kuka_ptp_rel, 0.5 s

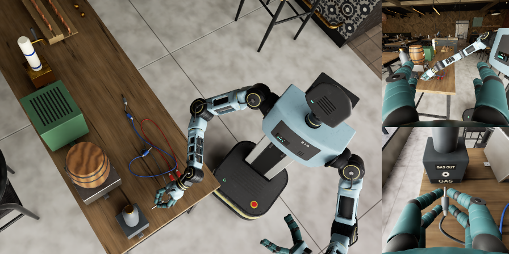R joints 31 42 -48 94 5 -60 155, 622 -283 75, 75 -20 -63, -26 -97 0, 5, tips 19 -10 131, 19 11 131, -19 13 132, -19 -13 132. L joints 42 35 -11 90 -52 90 -147, 473 142 406, -15 -99 -7, -99 15 -2, 112, tips 19 66 131, 19 -66 131, -19 -66 131, -19 66 131. Torso joints 690. Base. Camera 889 -120 1683, -37 -17 -91, -64 76 12

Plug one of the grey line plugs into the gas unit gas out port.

R: PTP_REL {A1 0.59, A2 -0.80, A3 0.06, A4 -2.05, A5 0.15, A6 1.11, A7 -0.65}
